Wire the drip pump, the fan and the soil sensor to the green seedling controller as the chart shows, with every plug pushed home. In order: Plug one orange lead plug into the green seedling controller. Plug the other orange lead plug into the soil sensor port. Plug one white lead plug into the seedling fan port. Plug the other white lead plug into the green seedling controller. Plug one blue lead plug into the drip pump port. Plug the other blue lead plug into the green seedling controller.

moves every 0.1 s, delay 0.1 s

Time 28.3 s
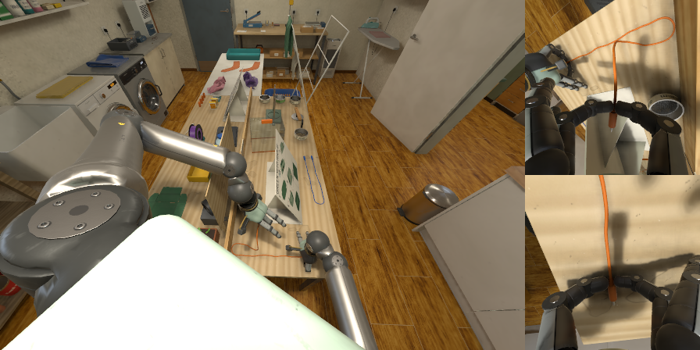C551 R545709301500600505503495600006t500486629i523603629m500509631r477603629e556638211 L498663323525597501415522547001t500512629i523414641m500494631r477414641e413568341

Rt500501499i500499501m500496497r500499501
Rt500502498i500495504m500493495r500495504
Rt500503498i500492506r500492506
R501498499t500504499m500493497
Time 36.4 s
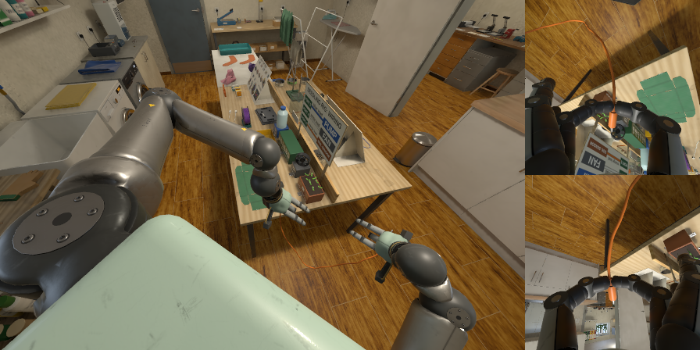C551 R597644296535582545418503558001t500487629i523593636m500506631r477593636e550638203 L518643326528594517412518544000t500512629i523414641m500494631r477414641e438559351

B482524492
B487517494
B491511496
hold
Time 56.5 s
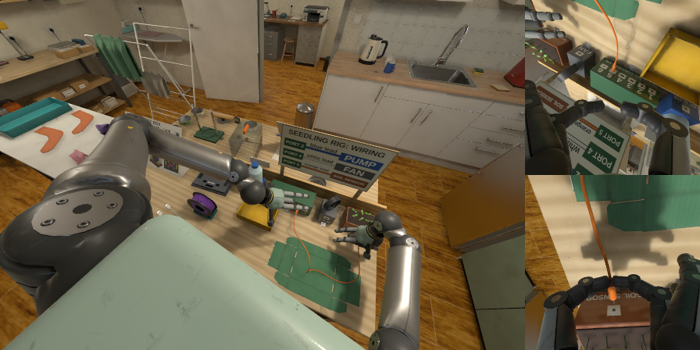C551 R603695311501600502408500540001t500487629i523593636m500506631r477593636e570631231 L521657341549581531413543524020t500520628i523397629m500482630r477399631e415571341

R505502508
R503502503501500500500
R502501502
R501501502
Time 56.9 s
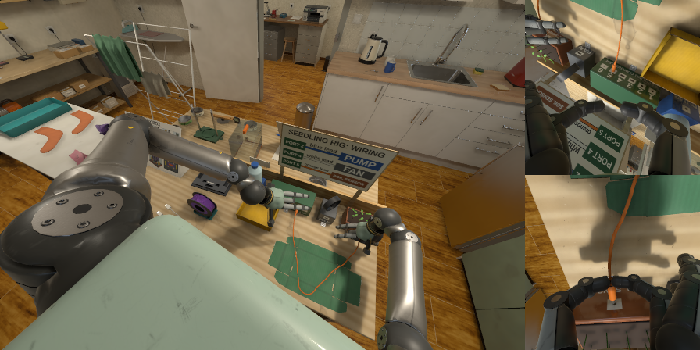C551 R605697315501600503409500540001t500487629i523593636m500506631r477593636e574629233 L521657341549581531413543524020t500520628i523397629m500482630r477399631e415571341

R501499502
R501498502
hold
hold
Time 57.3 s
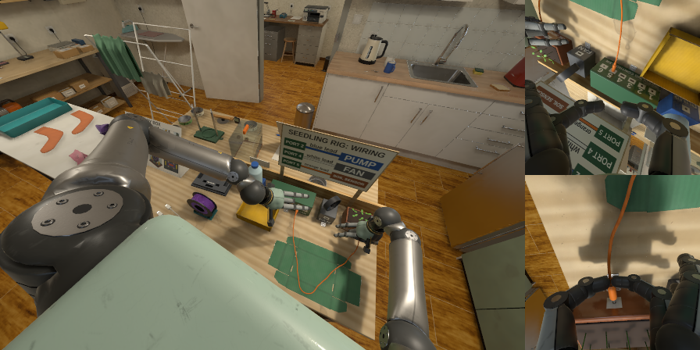C551 R605697316501600503408500540001t500487629i523593636m500506631r477593636e575628234 L521657341549581531413543524020t500520628i523397629m500482630r477399631e415571341

R500498500
hold
R501498501i500501500r500501500
R502498504
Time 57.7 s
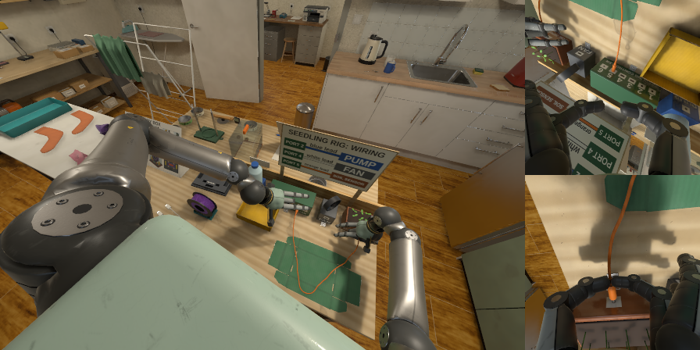C551 R605697317501600503408500540001t500487629i523593636m500506631r477593636e575628235 L521657341549581531413543524020t500520628i523397629m500482630r477399631e415571341

R503497508
R504496511
R504495512i500501499r500501499
R504494511
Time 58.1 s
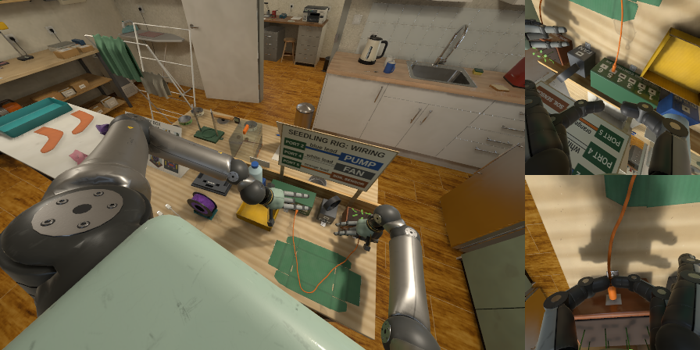C551 R606697318501600502408500540001t500487629i523594636m500506631r477594636e576627237 L521657341549581531413543524020t500520628i523397629m500482630r477399631e415571342

R503493509
hold
hold
R502495505t500505497i500499501m500493496r500499501
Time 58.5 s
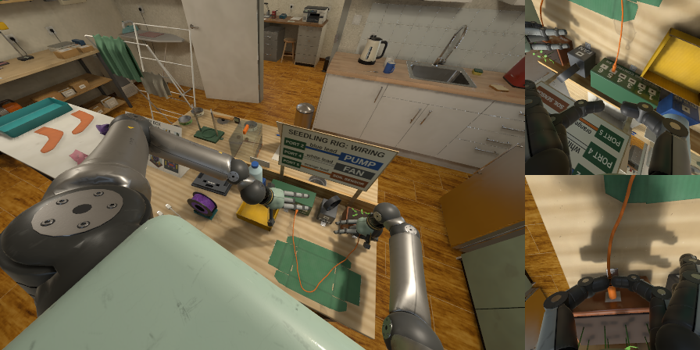C551 R606697320501600502409500540001t500487630i523595635m500506631r477595635e577626239 L521657341549581531413543524020t500520628i523397629m500482630r477399631e416571342

R501496502
R500498500t500507496i500497502m500491494r500497502
R499499498
R499498498t500507496i500497502m500490494r500497502
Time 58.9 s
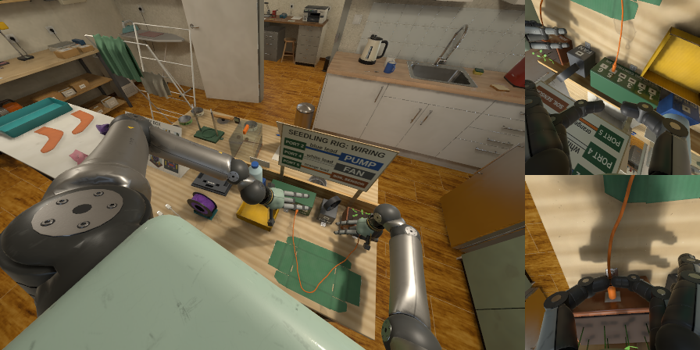C551 R606697319501600503409500540000t500487629i523593637m500506631r477593637e576627237 L521657341549581531413543524020t500520628i523397629m500482630r477399631e415571341

R499498498t500508496i500497502m500489493r500497502
Rt500508495i500496503m500488492r500496503
Ri500495503m500487491r500495503
Rt500508495
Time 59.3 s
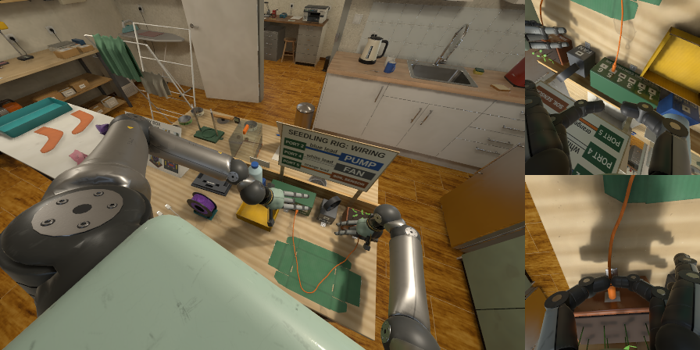C551 R606697319501600503409500540000t500488629i523589639m500506631r477589639e576627236 L521657341549581531413543524020t500520628i523397629m500482630r477399631e415571341

R500499499t500505496i500501499m500492494r500501499
R500498500t500499499i500510493m500503498r500510493
Rt500494500i500515489m500510499r500513491
Rt500493501i500513490m500511500r500511492
Rt500494501r500508494
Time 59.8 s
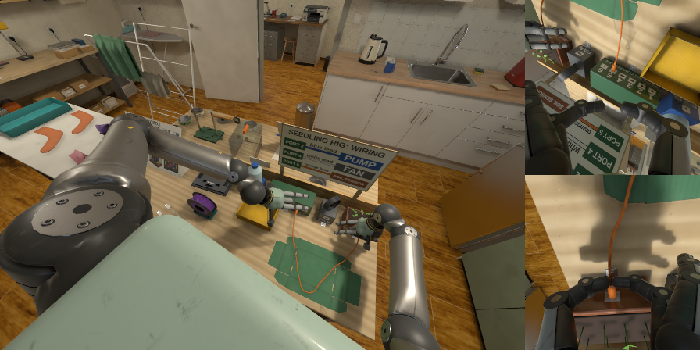C551 R606697319501600503408500540004t500487629i523595635m500508630r477595635e576627237 L521657341549581531413543524020t500520628i523397629m500482630r477399631e415571341

Rt500499500m500501501
R500496498t500498499i500501499m500502500
R500492497t500498500m500503500
R497486495501499499500t500498500
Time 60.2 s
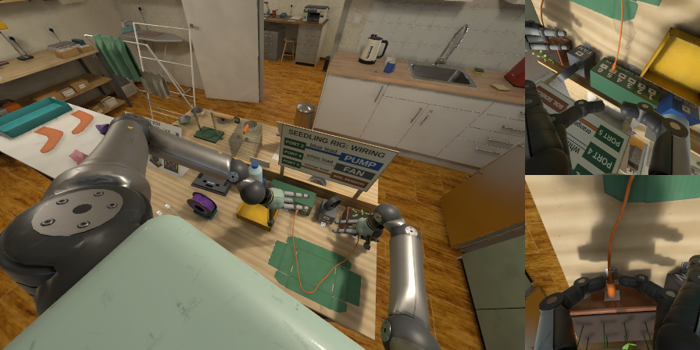C551 R606696319501600503408500540016t500482629i523602629m500516631r477603629e576627237 L521657341549581531413543524020t500520628i523397629m500482630r477399631e415571341

R494480492503499497500t500499500m500501500
R490473489505497494500t500497500m500502500
R486467487508495490500
R482463485512493486500t500498500
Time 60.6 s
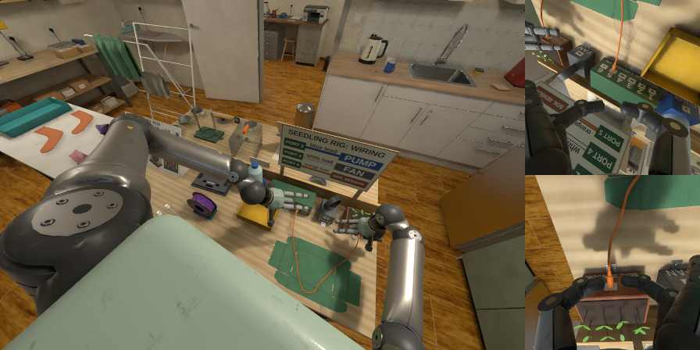C551 R603687316506600508408503538021t500480629i523602629m500519631r477603629e569631232 L521657341549581531413543524020t500520628i523397629m500482630r477399631e415571341

R480461483514492484500
R479461484515491483500
R478462485515491483500
R479468487514491486500
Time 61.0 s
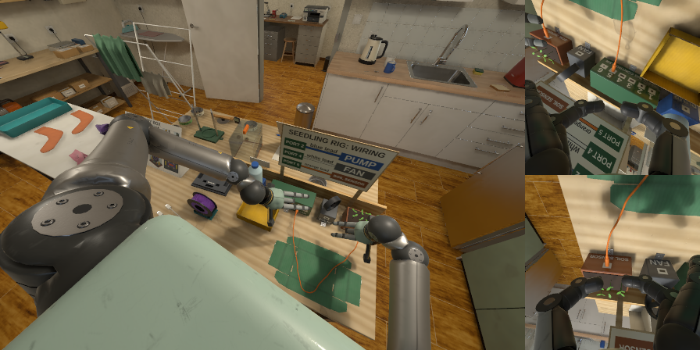C551 R596670311527592529406518530024t500479629i523602629m500520631r477603629e572635212 L521657341549581531413543524020t500520628i523397629m500482630r477399631e415571341

R482474489511492489500e572468484
R485478491510493490500e569458503
R485479491509494490500e566451516
R486479489509495490500e554449526
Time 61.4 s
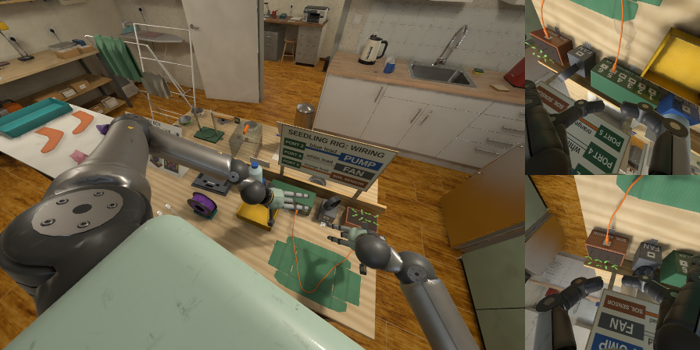C551 R587658307539578549408531523024t500479629i523602629m500520631r477603629e602622203 L521657341549581531413543524020t500520628i523397629m500482630r477399631e415571342

R488480489509495491500e539454530
R491483490507495492500e524467525
R494488492505497494500
R497493495503499497500
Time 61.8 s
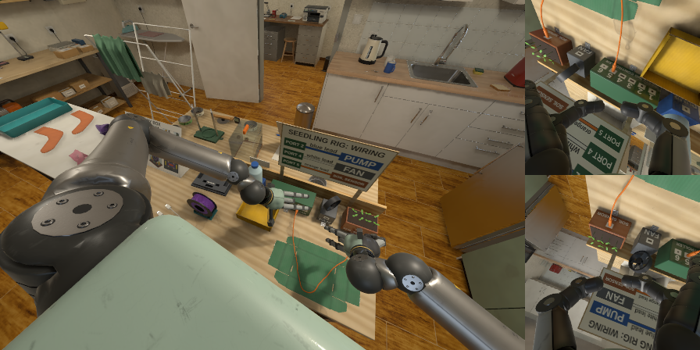C551 R581649303545565562411541521024t500479629i523602629m500520631r477603629e620603214 L521657341549581531413543524020t500520628i523397629m500482630r477399631e415571341

hold
hold
hold
hold
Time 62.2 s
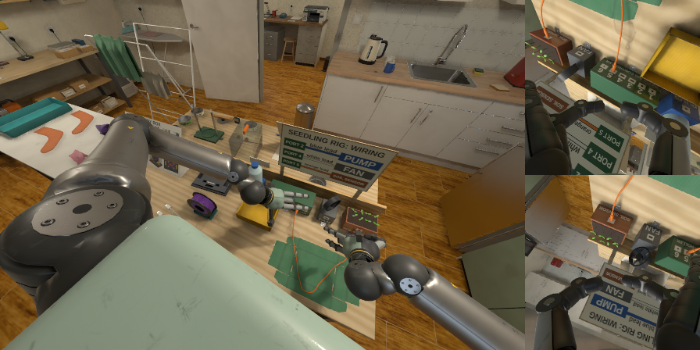C551 R581647302546562564412543521024t500479629i523602629m500520631r477603629e621601216 L521657341549581531413543524020t500520628i523397629m500482630r477399631e415571342

hold
R501499499
hold
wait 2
B500505505
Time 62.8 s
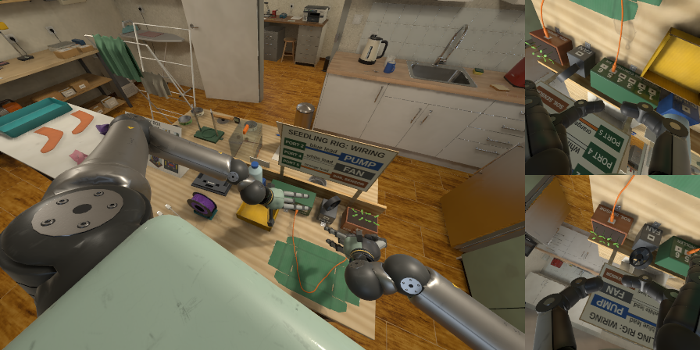C551 R581647302546562564412543521024t500479629i523602629m500520631r477603629e621601216 L521657341549581531413543524020t500520628i523397629m500482630r477399631e415571341

B499516516
B497529529
L494500502500500499500 B495541541
B494550550
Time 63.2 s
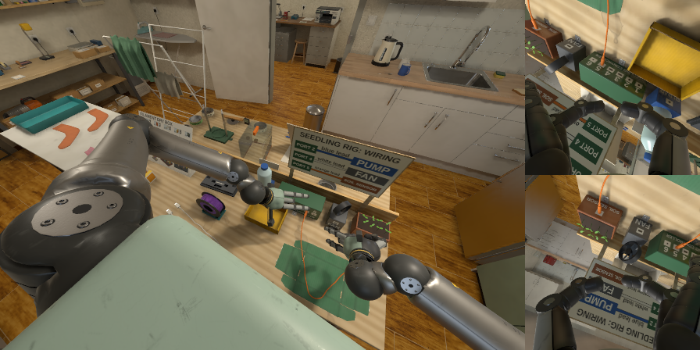C551 R580648303545562564412543521024t500479629i523602629m500520631r477603629e620601215 L519657342549581532413543525020t500520628i523397629m500482630r477399631e416571343

R494498501500500499500 B493556557
B492558560
B492556558
B493554555
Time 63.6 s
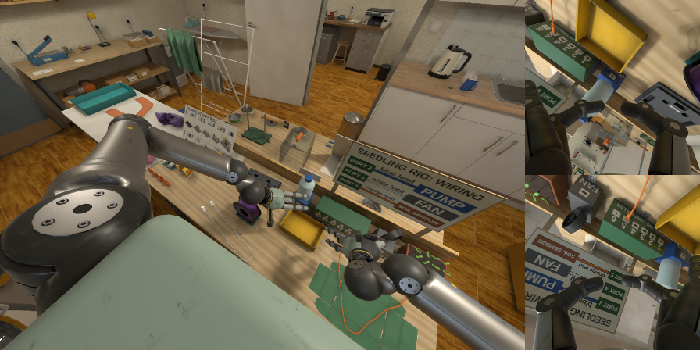C551 R581647302546562564412544521024t500479629i523602629m500520631r477603629e625601211 L521657340550581531413544524020t500520628i523397629m500482630r477399631e421571340

B494547548
B496536538
R503500497 B498525527
B499513514
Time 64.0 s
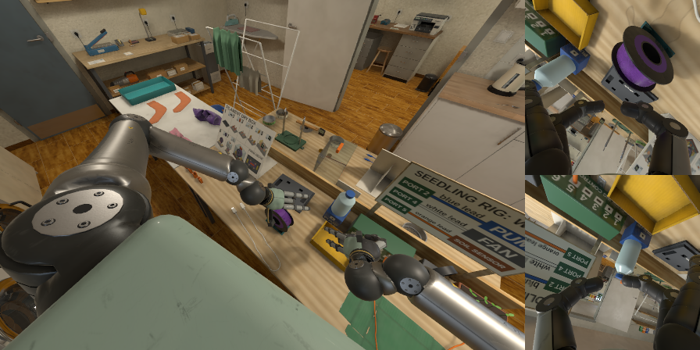C551 R582647302546562564413544521024t500479629i523602629m500520631r477603629e625600213 L522657340550581531414544524020t500520628i523397629m500482630r477399631e420571341

B501507508
B506513516
B512526530
B517539543
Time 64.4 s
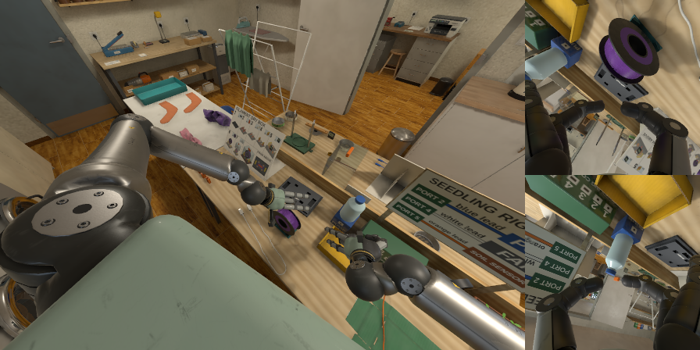C551 R580647303545561565412543521024t500479629i523602629m500520631r477603629e620600217 L520656342549581532413543525020t500520628i523397629m500482630r477399631e415572344

B520550554
B521556561
B522558563
B522556562
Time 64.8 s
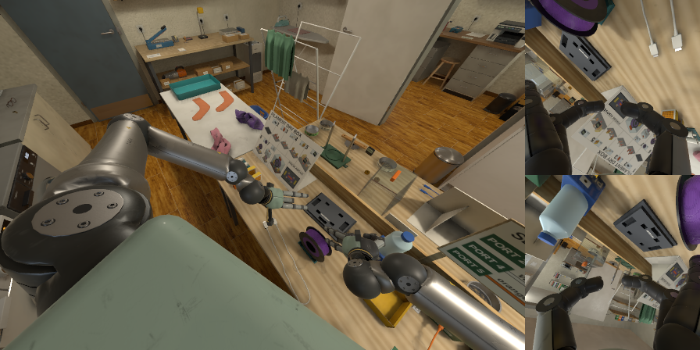C551 R580648302546562564412543521024t500479629i523602629m500520631r477603629e623601209 L520658341549581531413543524020t500520628i523397629m500482630r477399631e419571339

B519550557
B516541548
B513532538
L502498497 B508520523
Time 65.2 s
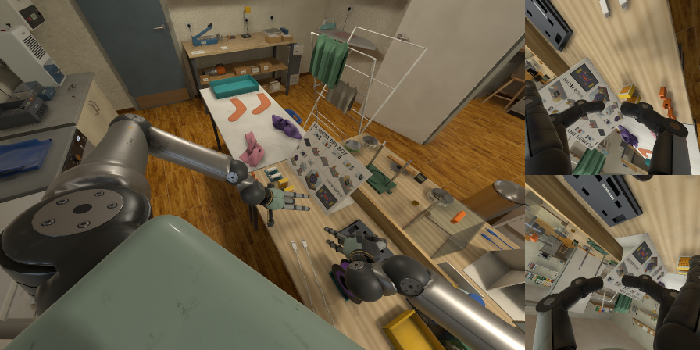C551 R581647301546562564412544521024t500479629i523602629m500520631r477603629e623600211 L521657340550581531413544524020t500520628i523397629m500482630r477399631e419571340

hold
hold
hold
hold
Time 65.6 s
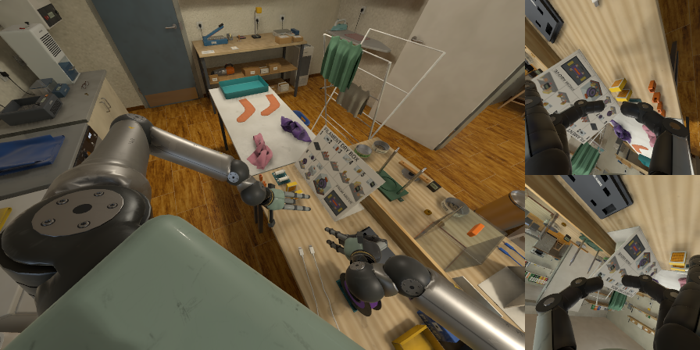C551 R581647301546562564412543521024t500479629i523602629m500520631r477603629e622600216 L521657340550581532413543525020t500520628i523397629m500482630r477399631e416571341

hold
hold
R498499501
hold
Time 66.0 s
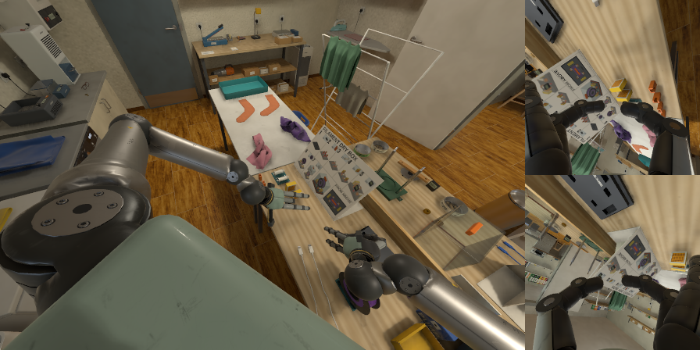C551 R581647302546562564412543521024t500479629i523602629m500520631r477603629e622600216 L521657341549581532413543524020t500520628i523397629m500482630r477399631e415571341

hold
hold
hold
Re506491504
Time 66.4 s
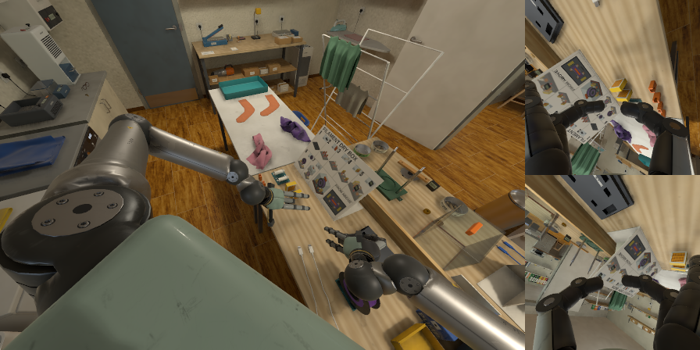C551 R581647302546562564412543521024t500479629i523602629m500520631r477603629e621600217 L521657341549581532413543525020t500520628i523397629m500482630r477399631e415571342

R499499500e510483506
Re511480507
Re510481507
Re509481508
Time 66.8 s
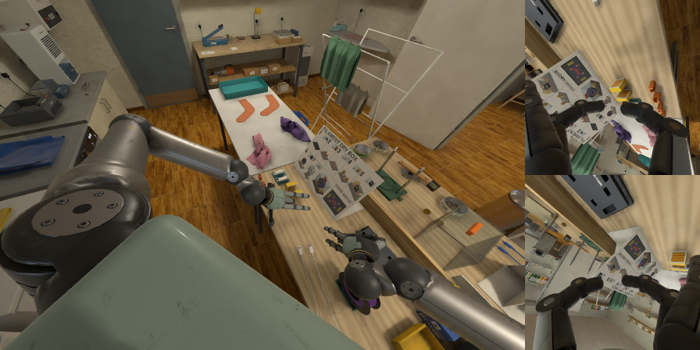C551 R581647302546562564413544521024t500479629i523602629m500520631r477603629e625595218 L521657341549581532413543524020t500520628i523397629m500482630r477399631e415571341

Re507482508
R498501499499499501500
R495506500496498503500
R491511500493498504500
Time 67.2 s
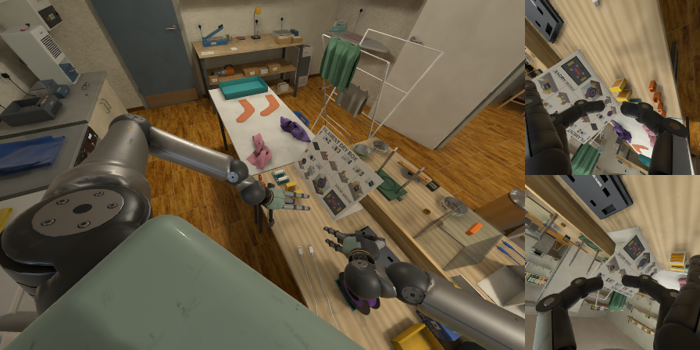C551 R580648302545563563412543520024t500479629i523602629m500520631r477603629e627589221 L521657341549581532413543525020t500520628i523397629m500482630r477399631e415571341

R490514499492498505500
R490514499492497506500
R490513501491497505500
R490515501491497505500
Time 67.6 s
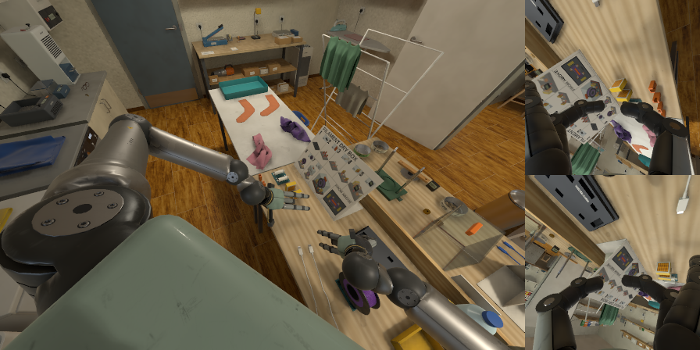C551 R576655303537574556408537511024t500479629i523602629m500520631r477603629e618606208 L521657341549581532413543525020t500520628i523397629m500482630r477399631e415571341

R489517501490497506500
R489519500489496507500
R488521499488497507500e427537491
R487522500487497507500e432526505
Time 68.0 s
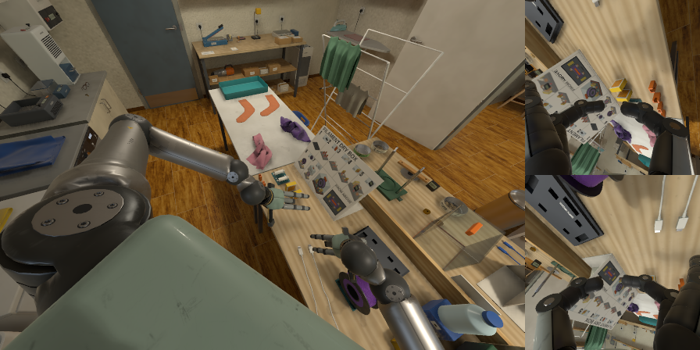C551 R571663303526586544404528501024t500479629i523602629m500520631r477603629e589629196 L521657341549581532413543524020t500520628i523397629m500482630r477399631e415571342

R483527502484495509500e428519519
R479534503480494512500e429512531
R477535502479494513500e442504538
R477533502480495512500e459498540
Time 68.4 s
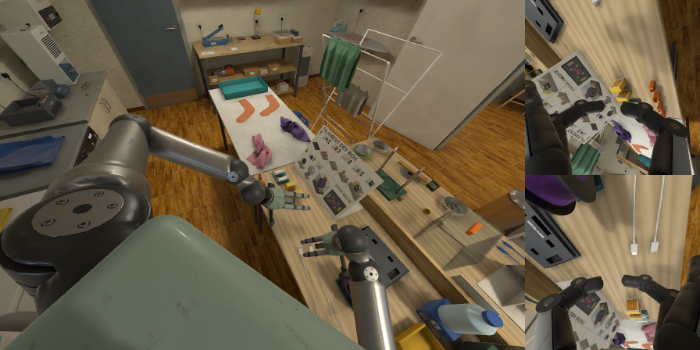C551 R563677304508598520401510488024t500479629i523602629m500520631r477603629e557638202 L521657341549581532413543524020t500520628i523397629m500482630r477399631e415571342

R483525502485496509500
R488517500490497506500
R494508499495498503500
R498502498498499501500
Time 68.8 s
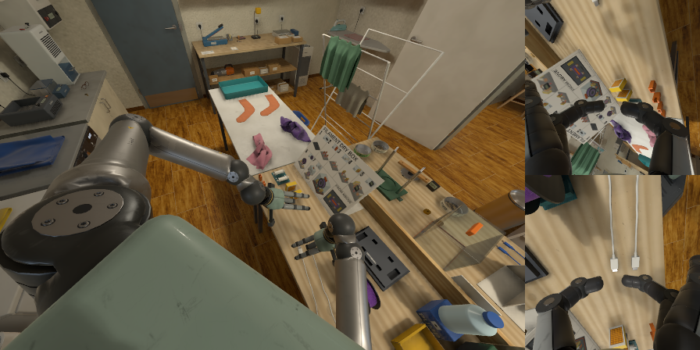C551 R556687304495600500402495482024t500479629i523602629m500520631r477603629e545637215 L521657341549581532413543524020t500520628i523397629m500482630r477399631e416571341

hold
hold
hold
hold
R501506499
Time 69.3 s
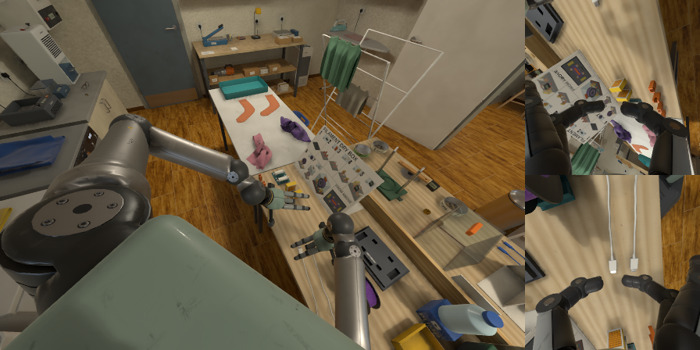C551 R556687304495600499402495481024t500479629i523602629m500520631r477603629e544637216 L521657341549581532413543524020t500520628i523397629m500482630r477399631e415571341

R500515498
R499524498
R499531498500501500500
R499533497
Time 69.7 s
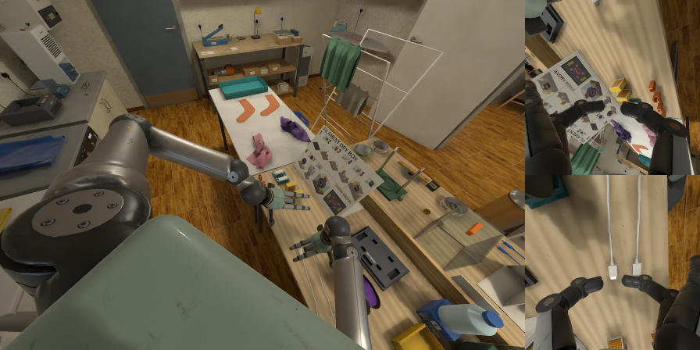C551 R555695304495600499402495482024t500479629i523602629m500520631r477603629e546637216 L521657341549581532413543524020t500520628i523397629m500482630r477399631e415571341

R498529498
R499522498
R500515498
R500509499
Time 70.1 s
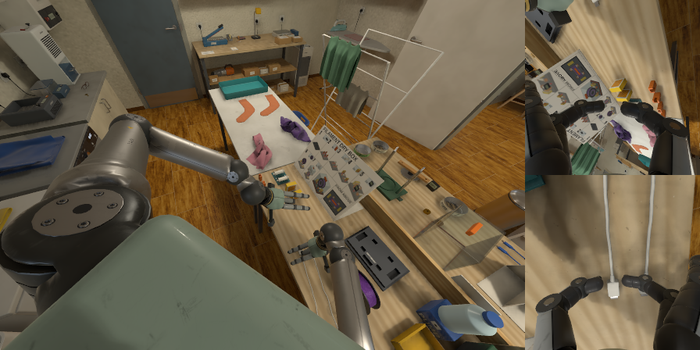C551 R555707303495600498402495482024t500479629i523602629m500520631r477603629e550637215 L521657341549581532413543524020t500520628i523397629m500482630r477399631e415571341

R500506499
hold
R500502498
Rt500499502
hold
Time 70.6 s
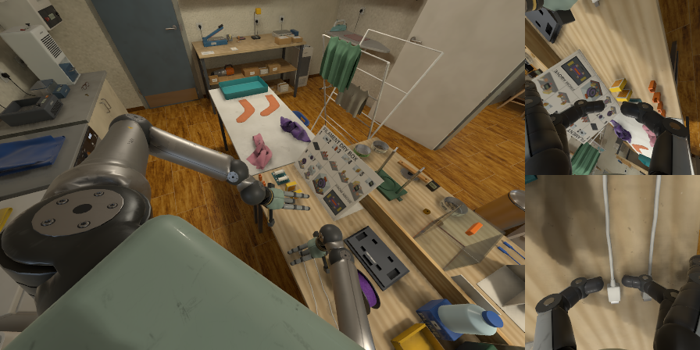C551 R555709304495600499402495482023t500479628i523602629m500520631r477603629e551637216 L521657341549581532413543524020t500520628i523397629m500482630r477399631e415571342

Rt500501502m500498500
Rt500504501m500495500
Rm500495500
Rm500495500
Rt500502501m500495500
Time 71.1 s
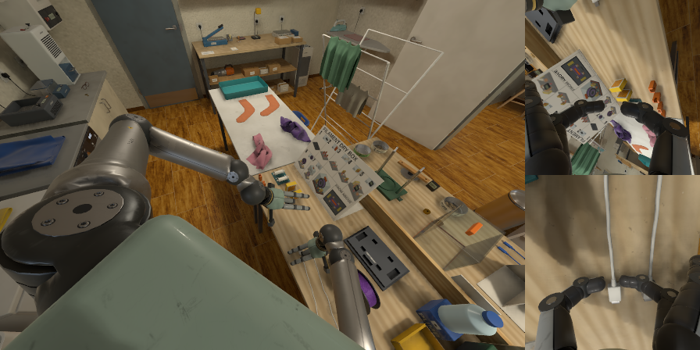C551 R555709304495600499402495482016t500482628i523602629m500516631r477603629e551637216 L521657341549581532413543524020t500520628i523397629m500482630r477399631e415571342

Rt500502501m500495500
Rt500503501m500495500
Rt500503501m500495500
Rt500503501m500495500
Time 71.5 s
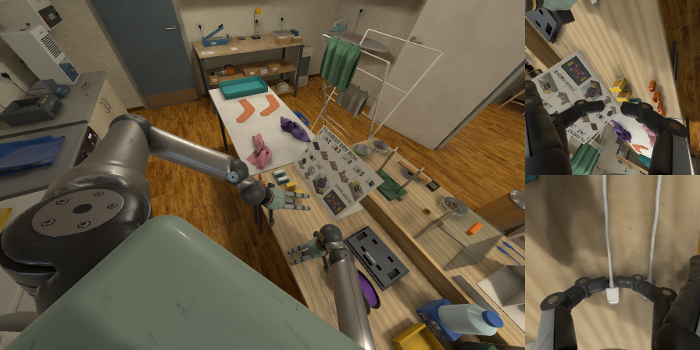C551 R555709304495600499402495482008t500484628i523602629m500510631r477603629e551637216 L521657341549581532413543524020t500520628i523397629m500482630r477399631e415571342

Rt500503501m500495500
Rt500503501m500496500
Rt500499501m500499500
Rt500502499i500498502m500496497r500499501
Rt500504498i500496504m500493495r500496504
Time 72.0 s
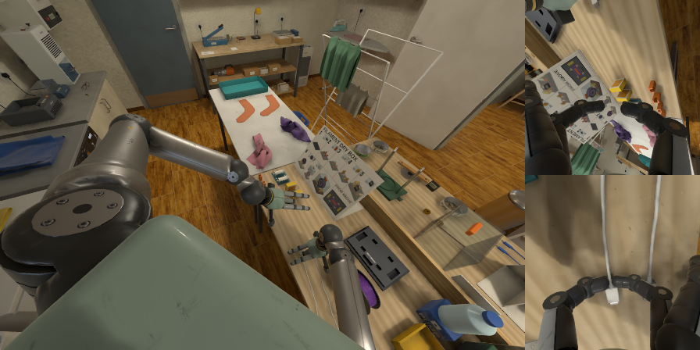C551 R555709304495600499402495482003t500486628i523602629m500507631r477603629e551637216 L521657341549581532413543524020t500520628i523397629m500482630r477399631e415571342

R500501498t500505498i500494505m500491495r500492506
R500498498i500494505m500492496r500493506
R500494498i500494505r500494505
R500490499t500504499i500494505r500493505
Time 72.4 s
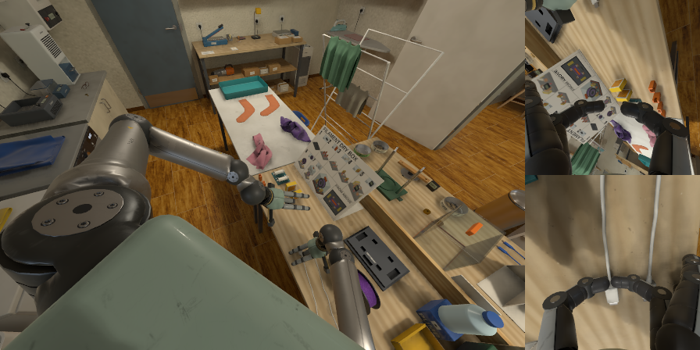C551 R555709303495600499402495482001t500487628i523596634m500505630r477596635e551637215 L521657341549581532413543524020t500520628i523397629m500482630r477399631e415571341

R500490499t500502500i500493505m500495498r500495504
R500494498i500497502m500496498r500499501
Ri500500499r500500499
R500499499i500500499r500502498
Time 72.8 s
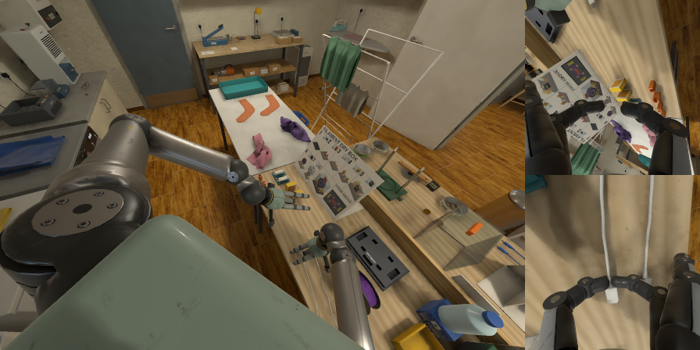C551 R555706303495600499402495482001t500487629i523590639m500506631r477592638e550637215 L521657341549581532413543524020t500520628i523397629m500482630r477399631e415571341

Ri500498501r500502498
hold
hold
R500493499t500504498i500497502m500493496
R500486499t500505498i500494503r500503498
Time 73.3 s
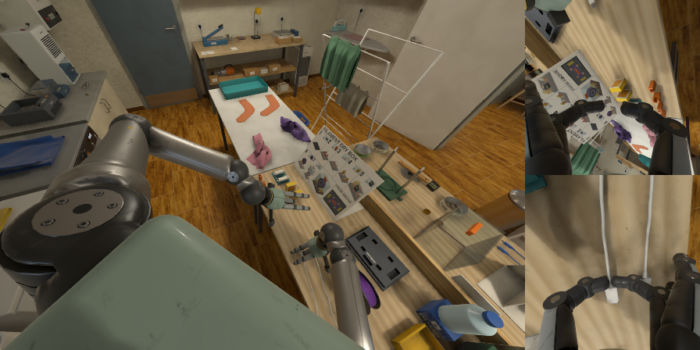C551 R555705303495600499402495482001t500487629i523589639m500506631r477589640e550637215 L521657341549581532413543524020t500520628i523397629m500482630r477399631e415571341

R502477499502502499500i500494503m500492496r500502499
R505468499504504499500i500494503r500501499
R509458500507506497500t500504498i500495503m500493496
R512453501509509496500i500500501r500502498
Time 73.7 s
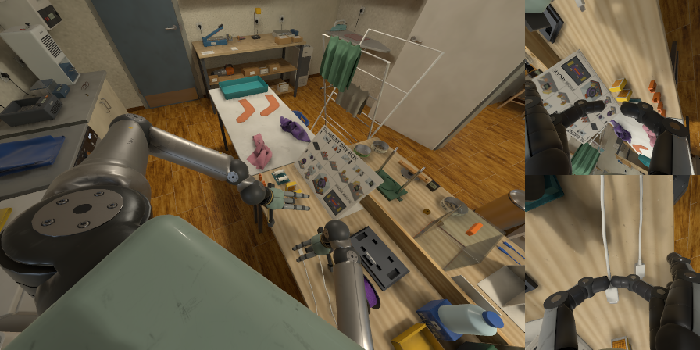C551 R556694304496600504401497486000t500487629i523582643m500505631r477589640e547638213 L521657341549581532413543524020t500520628i523397629m500482630r477399631e415571341

R516451502512513494500i500504498m500494496r500501499e514502484
R519451503515516493500i500507496e527502482
R520451503516517493500i500507496e536500483
R521451503517517493500i500506496r500501499
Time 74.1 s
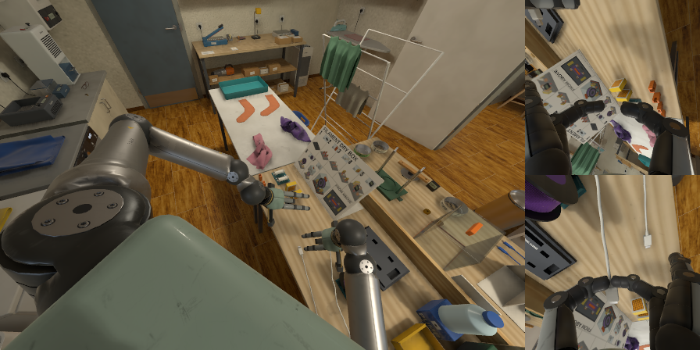C551 R563672305508597523400507507000t500487629i523586641m500505631r477590639e553638206 L521657341550581532413543524020t500520628i523397629m500482630r477399631e415571341

R521450504517517493500i500505497r500502499
R520450504517516493500i500504497r500502498 L500500498t500502500m500498500
R520450504517517493500r500502499 L502503495499499501500
R519452504516517493500 L505506490497498502500
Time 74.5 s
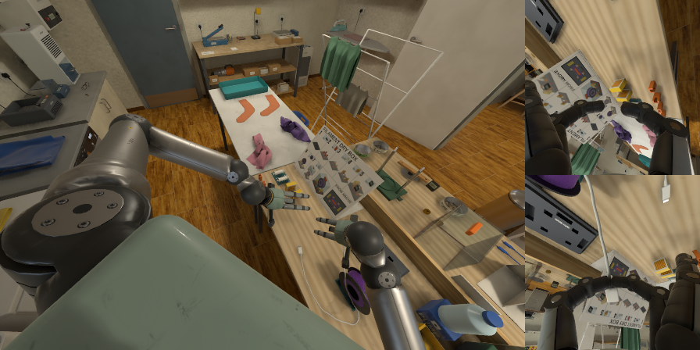C551 R572651308527587542407512535000t500487629i523592638m500505631r477592638e576635202 L521657341549581532413543524022t500521628i523397629m500481630r477399631e415571342

R517458503514514494500 L509511483495496504500
R515465503512512495500r500501499 L513516477493495506500
R511474502509509497500 L516521470491494507500
R506483500506506498500 L519525465490492508500
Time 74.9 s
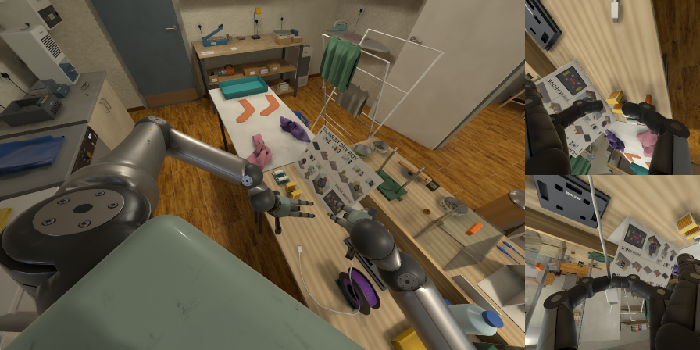C551 R580633310544574551418511555000t500487629i523593637m500505631r477593637e599623209 L525663333542587527409539515024t500522628i523397629m500480630r477399631e426575345

R502491499i500498501r500498501 L520527462489491509500e566521502
Ri500496502r500496503 L520526462489491510500e564520497
Ri500496503r500495503 L520527462488491510500e557521492
Ri500497502r500495503 L520527463488492509500e550521487
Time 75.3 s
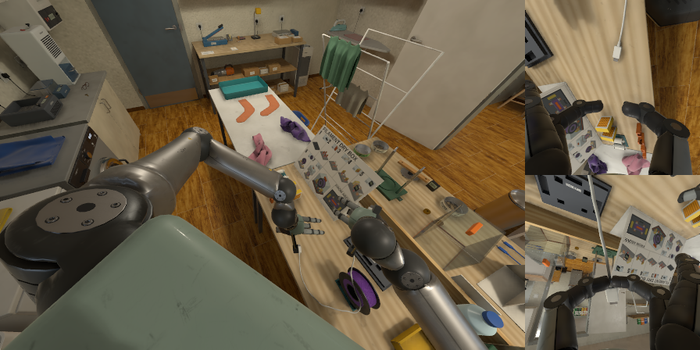C551 R581630310547572552420510559000t500487629i523590638m500505631r477591638e603621212 L533675317527595516404528497024t500522628i523397629m500480630r477399631e451584346

L517523468490493508500
L513519474492494506500
L509513481495495504500
L505508488497497503500
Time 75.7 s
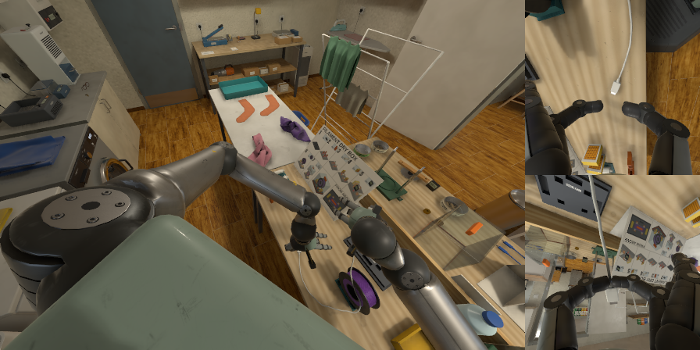C551 R581630310547572552420510559000t500487629i523588640m500505631r477588640e602621212 L540685304515599505403516484024t500522628i523397629m500480630r477399631e469592340

L503503494498499501500
hold
hold
hold
hold
